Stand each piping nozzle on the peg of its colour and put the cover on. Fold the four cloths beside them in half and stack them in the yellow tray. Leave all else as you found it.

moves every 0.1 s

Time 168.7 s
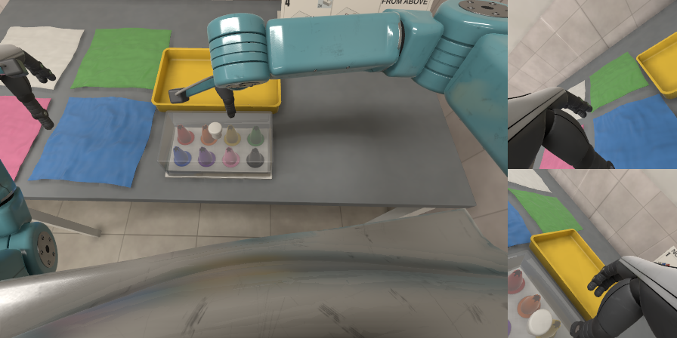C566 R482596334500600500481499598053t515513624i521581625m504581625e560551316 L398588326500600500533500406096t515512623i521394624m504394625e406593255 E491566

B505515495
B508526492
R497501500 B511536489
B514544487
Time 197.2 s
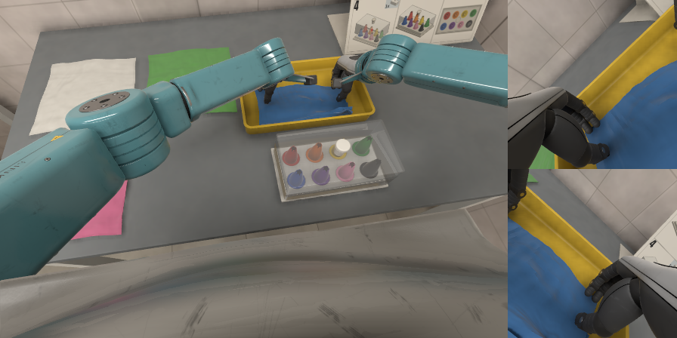C566 R552628367500600500494500600028t515525624i521568625m504569625e604555295 L503628365500600500515500401028t515475625i521432625m504431625e454563291 E491566

R500504500 L500503500
R499503500 L500504500
R499503500 L500503500
R500503500 L500503500
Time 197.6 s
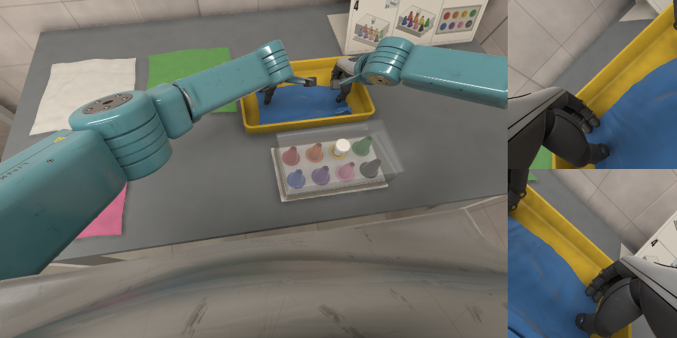C566 R552628367500600500494500600029t515525624i521568625m504569625e604556295 L503628365500600500515500401028t515475624i521432625m504431625e455563291 E491566

R500504500 L500504500
Rt501501501 Lt501500500
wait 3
Lt502501500
Rt501505500i500497500m500498500 Lt501498500i500502500m500503500
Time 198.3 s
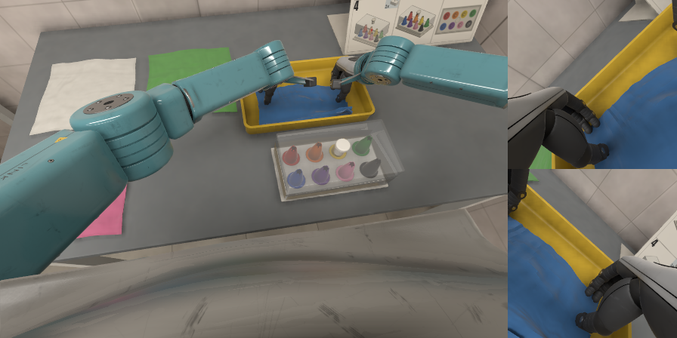C566 R552628367500600500494500600028t514525625i521568625m504569625e604556295 L503629365500600500514500401027t514474624i521432625m504431625e455563291 E491566

R500504500t501507500i500495500m500495500 Lt501496500i500504500m500505500
Ri500495500 Li500504500
R501503500t501507499i500495500m500495500 Lt501496500i500504500m500505500
Rt500506499i500495500m500495500 Lt501496500i500504500m500505500
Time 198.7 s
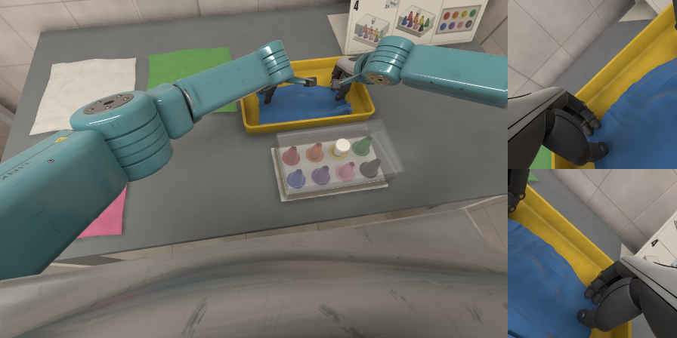C566 R552628367500600500494500600016t515532625i521562626m504563625e604556295 L503629365500600500514500401019t515471624i521436625m504437625e455563291 E491566

Rt500506500i500495500m500495500 Li500505500m500505500
R500504501t500504500i500494500m500495500 Lt500496500i500505500m500505500
Rt500504500i500494500m500495500 Lt500496500i500505500m500505500
Rt500505500i500494500m500495500 Lt500496500i500505500m500505500
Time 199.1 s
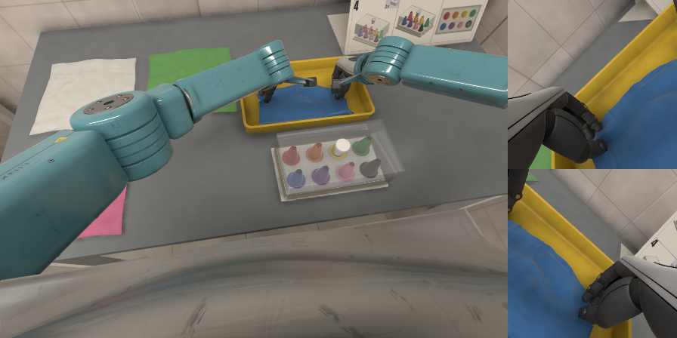C566 R552628367500600500494500600005t515536625i521556626m504557625e604556295 L503629365500600500514500401010t515468624i521442625m504443625e455563291 E491566

Rt501505500i500494500m500495500 Lt500496500i500505500m500505500
Rt501505500i500493499m500495500 Lt500495500i500505500m500505500
R501503500t501506500i500493498m500495500 Lt500495500i500506500m500505500
Rt500505500m500495500 Lt500495500i500506500m500505500
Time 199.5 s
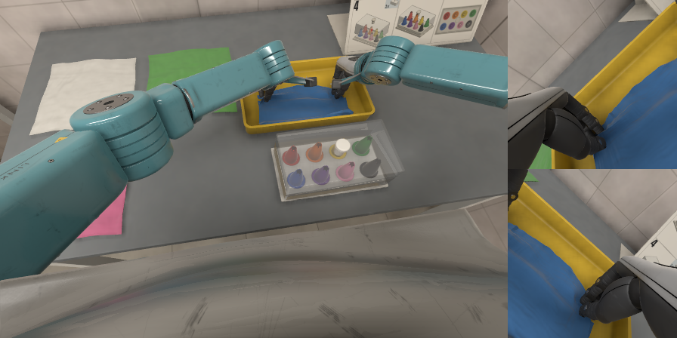C566 R552628367500600500494500600000t515539626i522551626m504552626e604556295 L503628365500600500514500401001t515464625i521447626m504449626e455563291 E491566

R501504500t500503499i500497499 Lt500495500i500507499m500505500
Rt502515494i499491496m500495497
Rt503527488i497484493m501491495 L498503500t502486495i498511496m501505497
Rt505535482i496479489m501489493 Lt503473489i497519492m501510495
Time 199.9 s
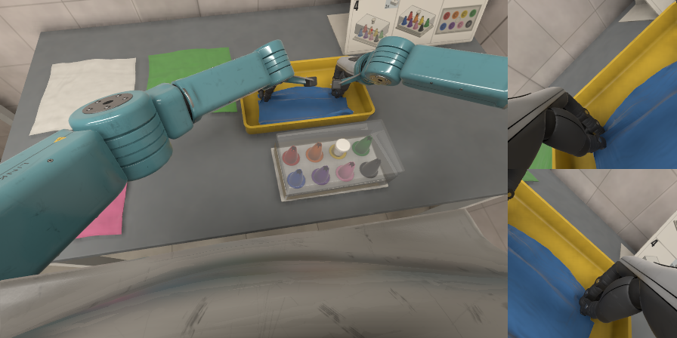C566 R552628367500600500494500600000t515541625i523547625m505551626e604556295 L503628365500600500515500401000t515463625i521450626m504452626e455563291 E491566

Rt505534483 L499504500t504464483i496524488m502513493
Ri496481490
R500504500 Lm502509495
hold
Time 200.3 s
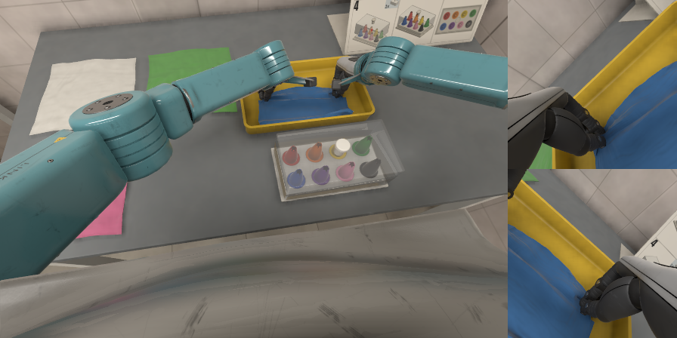C566 R552628367500600500494500600000t514542625i521547624m506551626e604556295 L503628365500600500515500401000t516462625i522450625m505456624e455563291 E491566

Ri497480489 Li496524488m501508495
hold
hold
L499505500
hold
L499504500
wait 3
R501500500500499500500 L499500500500500500500
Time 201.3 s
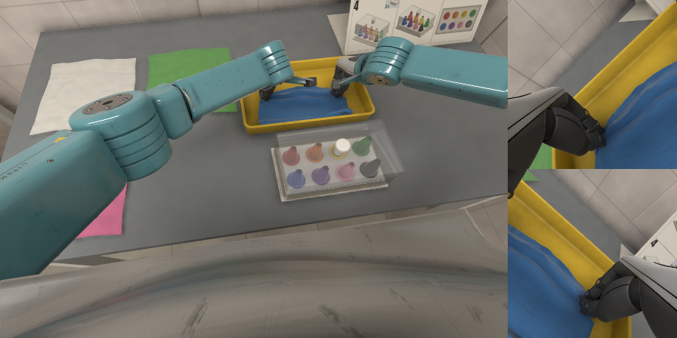C566 R552628367500600500494500600000t514542625i521547624m506551626e604556295 L503628365500600500514500401000t516462625i522450625m505456625e455563291 E491566

R501496501501499500500 L499496500501500500500
R500490502502499501500 L499490499502500501500
R500484502503498501500 L499485498503500501500
R500483502503497500500 L499483499503500501500
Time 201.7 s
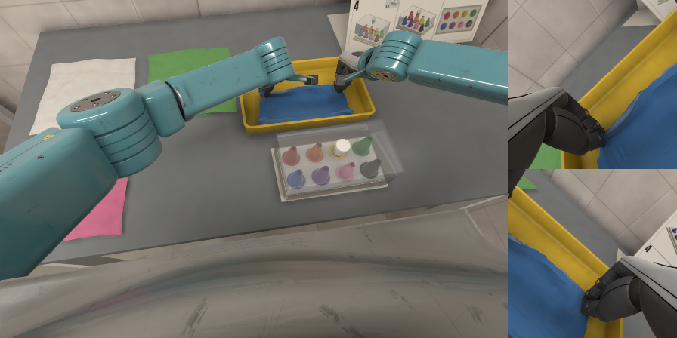C566 R552623368499600504491496600000t514542625i521547624m506551626e606555294 L503624364499600503514503401000t516462625i522450625m505456624e451563292 E491566

R500484503503498500500 L499483499503500500500
R500485503502498500500 L499485499503500500500
R500487502502498500500 L499487498
R500490501 L500490499501500501500
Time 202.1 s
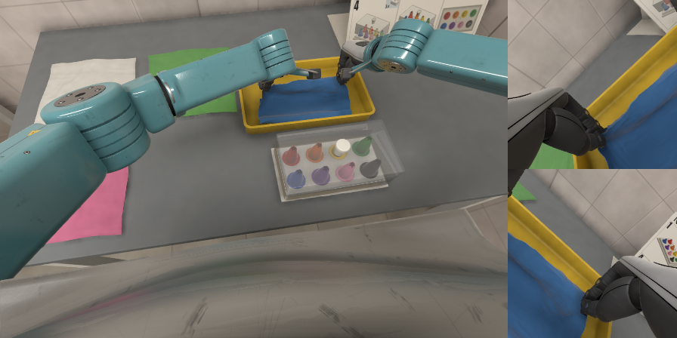C566 R552618369499600507488493599000t514542625i521547624m506551626e607552293 L502617364499600507514507401000t516462625i522450625m505456624e447562293 E491566

R500493501501499500500 L500494500501500501500
L500497500
hold
hold
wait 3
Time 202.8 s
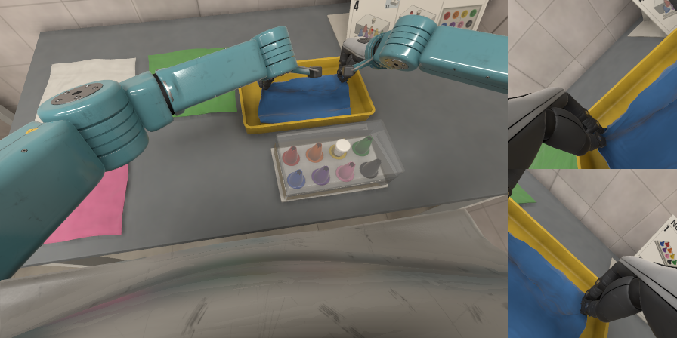C566 R552616369499600507488493599000t514542625i521547624m506551626e608552293 L502616364498600508514508401000t516462625i522450625m505456624e446562293 E491566

L501501500
hold
hold
hold
R500494501501500501500 L500494501501500500500e497494503
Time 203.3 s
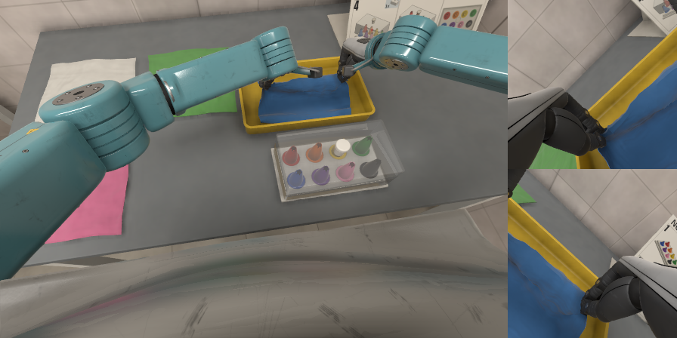C566 R552616369499600507488493599000t514542625i521547624m506551626e608552293 L502616364498600507514508401000t516462625i522450625m505456624e447562293 E491566

R500488502502500501500 L500488502502500500500e495490505
R500482504502500500500 L499481503502500500500e494486506
R499478505503500500500 L499478503502500500500e494486506
R499475505503499500500 L499476504503500500500e494488505
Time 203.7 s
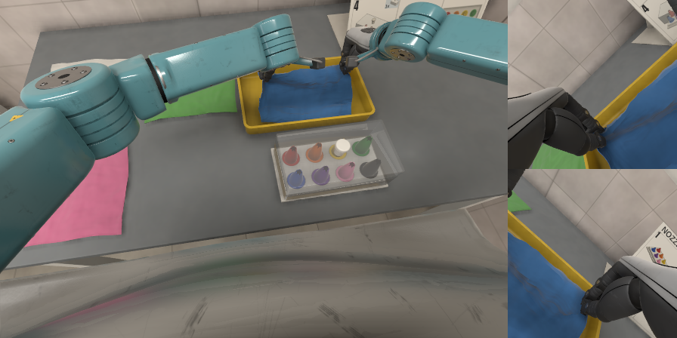C566 R552609371498599511488489599000t514542625i521547624m506551626e609549292 L502609365498599511514511402000t516462625i522450625m505456624e444556296 E491566

R499476505503499501500 L499476503503500500500e495490504
R499475506503500501500 L499475504503500500500e496489504
R499476505503500500500 L499476504503500500500e496488504
R499476506503499500500 L499476505503500501500e496485504
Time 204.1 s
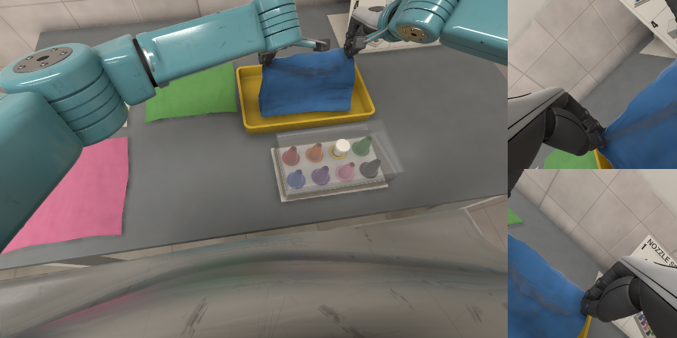C566 R552599373498599515487485598000t514542625i521547624m506551626e610546293 L502599367498599515514515402000t516462625i522450625m505456624e442552297 E491566

R499476507503499501500 L499476505503500501500e497481505
R499477508504500501500 L499476506503500500500e497482505
R499478509504500500500 L498477508504500500500
R498478510504500500500 L498478510504500501500
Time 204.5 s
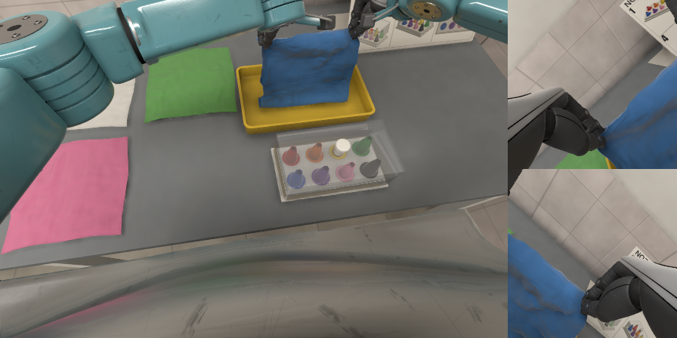C566 R551589376497598520486479597000t514542625i521546624m506551626e610543293 L501588369498598520514520403000t516462625i522450625m505456624e441545299 E491566

R498478512504500501500 L498478512504500501500
R498479513504500501500 L499479512505500501500
R498480514505500501500 L499480513505500500500
R498480514505500500500e496493505 L498481514505500500500
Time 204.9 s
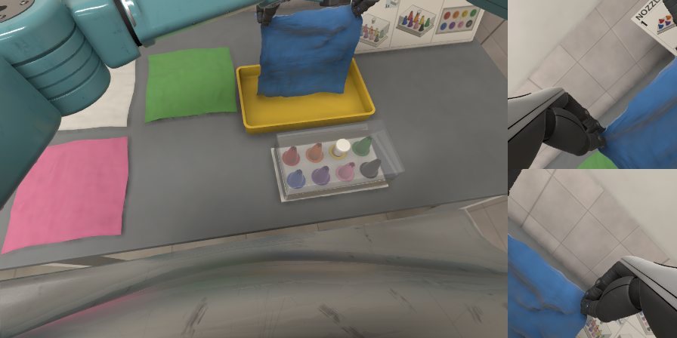C566 R550579382495596526487473595000t514542625i521546624m506552626e609542295 L500579375497596527514527405000t516462625i522450625m505456624e442541300 E491566

R498481514505500500500 L498481515505500501500
R498483513504500501500 L498482513504500501500
R499485511504500501500 L499486511504500500500
R499489509503500500500 L499489509503500500500
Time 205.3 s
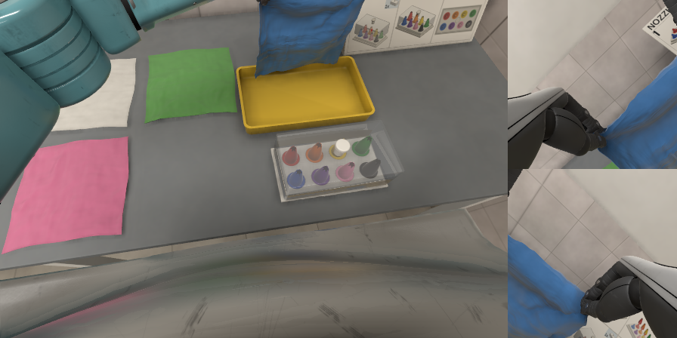C566 R549572388495594532487467594000t514542625i521546624m506552626e607540297 L500572381496595532513533406000t516462625i522450625m505456624e444537300 E491566

R499492506502500500500 L499492506502500500500
L500495503
R500499501
hold
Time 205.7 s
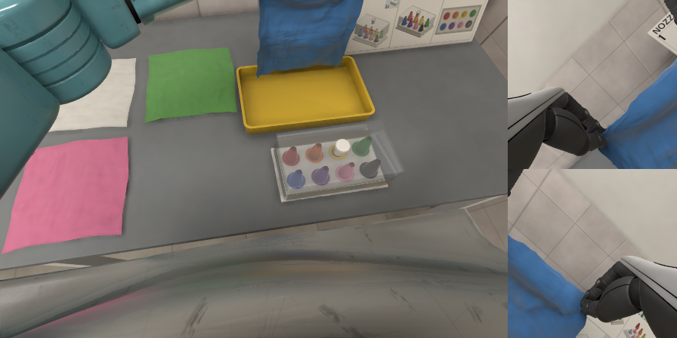C566 R549570390495594534487466593000t514542625i521546624m506552626e606539298 L499570383496594534513534407000t516462625i522450625m505456624e445536300 E491566

R500500500
hold
hold
hold
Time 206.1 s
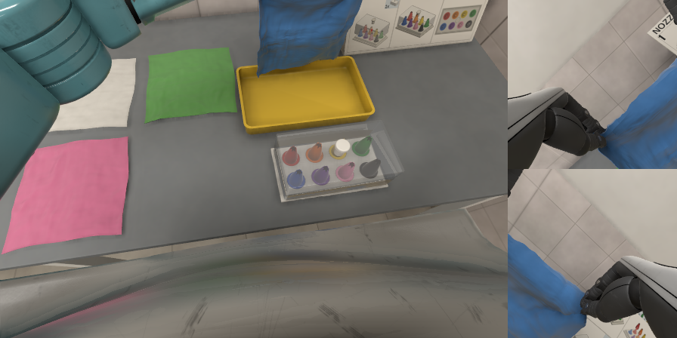C566 R549570390495594534487466593000t514542625i521546624m506552626e606539298 L499570383496594534513534407000t516462625i522450625m505456624e445536300 E491566

hold
hold
hold
hold
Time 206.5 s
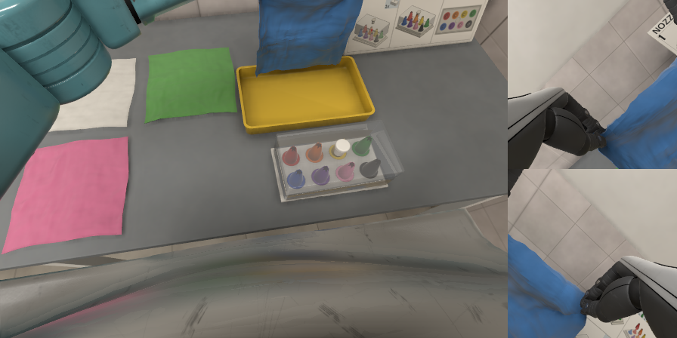C566 R549570390495594534487466593000t514542625i521546624m506552626e606539298 L499570383496594534513534407000t516462625i522450625m505456624e445536300 E491566

R500503499 L500504498
R501507497 L500508496
R501512495499500499500 L500511495499500501500
R501514493 L500512493498500501500
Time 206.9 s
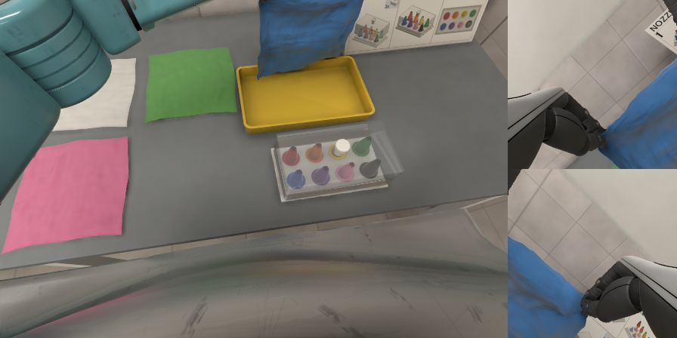C566 R549572389495594534487466593000t514542625i521546624m506552626e607540297 L499572381496594534513534407000t516462625i522450625m505456624e444538300 E491566

R501513490498500500500 L501513491
R502511488498500500500 L501512489498500500500e494503500
R502509486498500500500 L502509486498500500500
R502508486498500499500 L502507486498500500500
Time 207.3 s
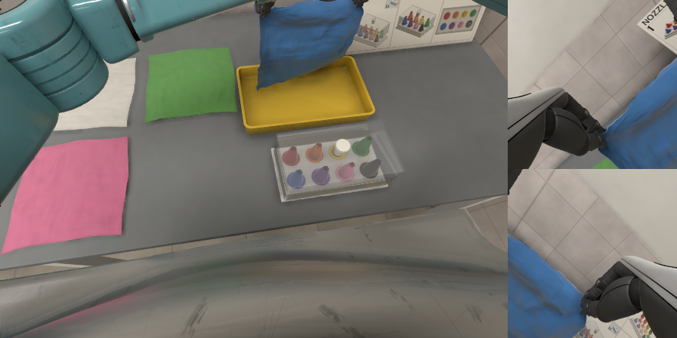C566 R550578383495595531487469594000t514542625i521546624m506552626e609542295 L500577376495595531513531406000t516462625i522450625m505456624e442540300 E491566

R502507486498500499500 L502508485498500500500
R502508486497500500500 L502508486498500499500
R502509486 L502509486498500500500
R502509486498500500500 L502510487497500500500
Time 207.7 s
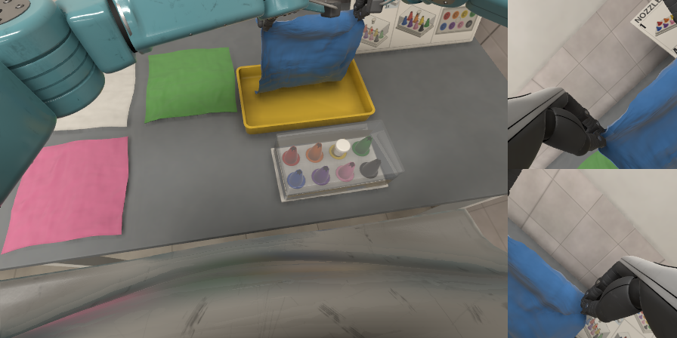C566 R551580378496596528486471595000t514542625i521546624m506552626e612542292 L501580371496596529513529405000t516462625i522450625m505456624e440542300 E491566

R502510487498500499500 L501510487
R502510487498500500500 L501509487498500500500
R502510487498500500500 L501510487498500500500
R502510487498500500500e505497494 L503510487498500499500
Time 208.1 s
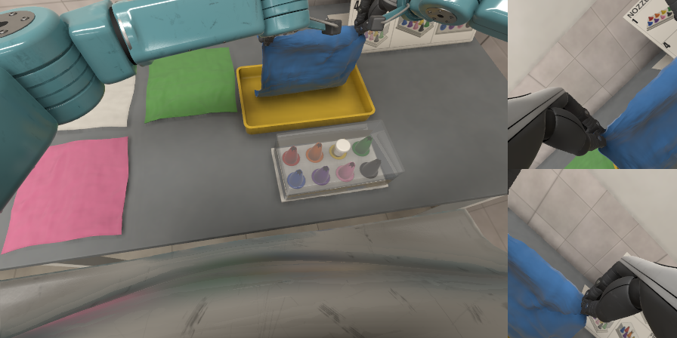C566 R552585372496597526486474596000t514542625i521546624m506552626e614543289 L501585364496597525513526404000t516462625i522450625m505456624e439545299 E491566

R502511488498500499500 L502511488498500500500
R502510489498500499500 L502511488498500500500
R501512488498500500500 L502512488498500500500
R501512488498500500500 L502511489498500500500
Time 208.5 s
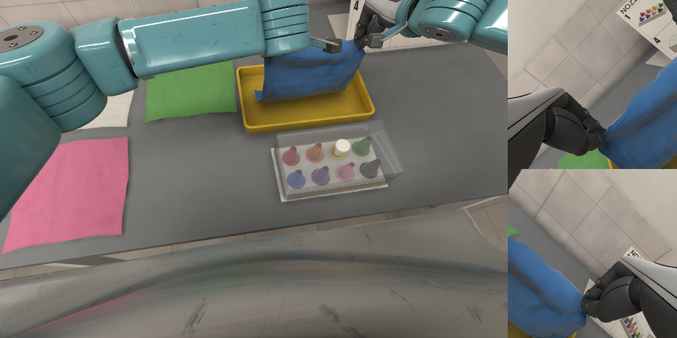C566 R553589367497597523486476596000t514542625i521546624m506552626e616543287 L502590360496597523513524404000t516462625i522450625m505456624e438548299 E491566

R502512489498500500500 L501512489498500500500e498503500
R502512489498500500500 L501512489498500499500
R501512489498500500500 L501512489498500499500
R501512490498500500500 L501513490498500500500
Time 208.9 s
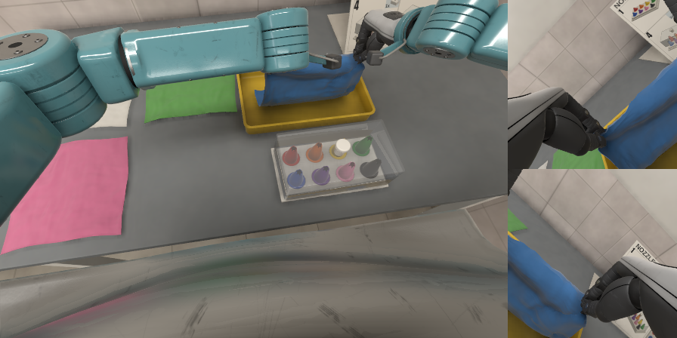C566 R553595361497598520486479597000t514542625i521546624m506552626e617543284 L503595354497598520514520403000t516462625i522450625m505456624e437550298 E491566

R502514490 L502514490
R502514491499500499500 L502513491499500500500
R501512492 L501512492
R500510493499500500500 L500511493499500500500
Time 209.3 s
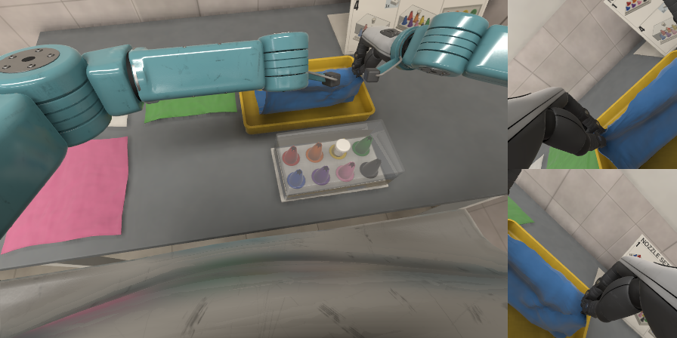C566 R554600357498598519486481597000t514542625i521546624m506552626e618545283 L504600350497598519513519403000t516462625i522450625m505456624e437553297 E491566

R501508495 L501509494499500500500
R501506496 L501506496
hold
hold
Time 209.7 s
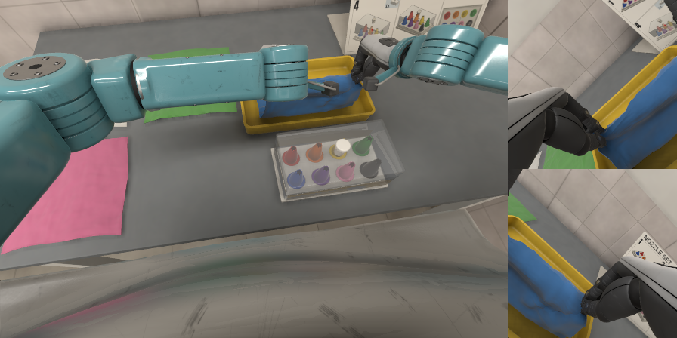C566 R554603356497598518486482597000t514542625i521546624m506552626e618545282 L504603348497598518513518403000t516462625i522450625m505456624e437555297 E491566

hold
hold
R499502504 L499502503499500500500
R499504507499500500500 L499504507
R498506511498500500500 L499506511499500500500
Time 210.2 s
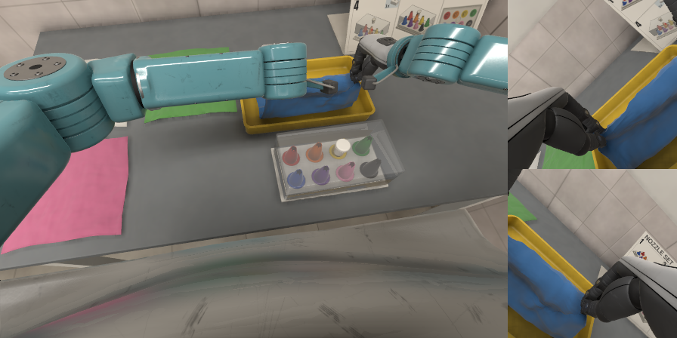C566 R554604357497598518486482597000t514542625i521546624m506552626e617546283 L504604349497598517514517402000t516462625i522450625m505456624e438555297 E491566

R498507514498500499500 L498507514498500499500
R498508515 L498507515
R498508515498500500500 L498508515498500500500
R498509514498500500500 L498509514498500500500
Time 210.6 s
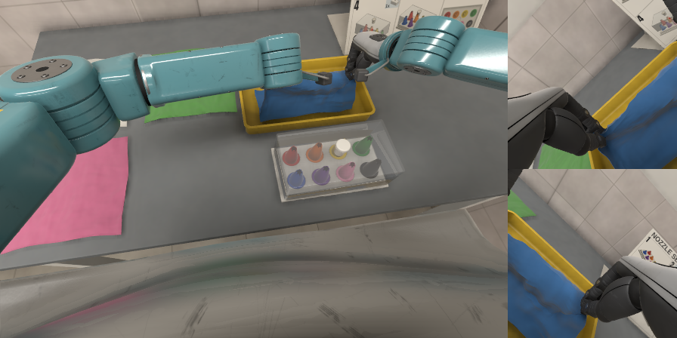C566 R553607363498599514486485598000t514542625i521546624m506552626e614548287 L503607356498599514514515402000t516462625i522450626m505456624e440556296 E491566

R498510513498500500500 L498509513498500499500e506499500
R498511512 L498510512e506499500
R498511511499500499500 L498511512499500500500
R499513511498500499500 L499513511498500500500
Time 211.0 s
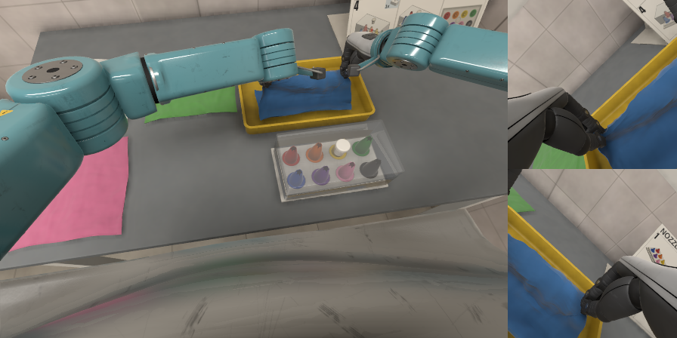C566 R552612368499599512486488598000t514542625i521546624m506552626e610550291 L502612361498599512514512402000t516462625i522450626m505456624e442556296 E491566

R499512511e491502509 L499513511
R499512510499500500500 L498513510498500499500
R499513509498500500500 L498513509
R498515509497500500500 L499514509498500500500
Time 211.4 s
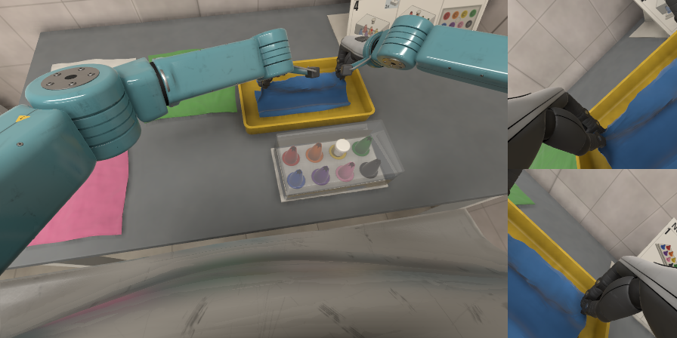C566 R552618373499600509486491599000t514542625i521546624m506552626e606552294 L501618365499600509514509401000t516462625i522450626m505456624e446558295 E491566

R499515508 L500514508498500500500
R499513506498500499500 L499513506498500500500
R500511505 L499511505498500499500
R500508504499500500500 L499509504
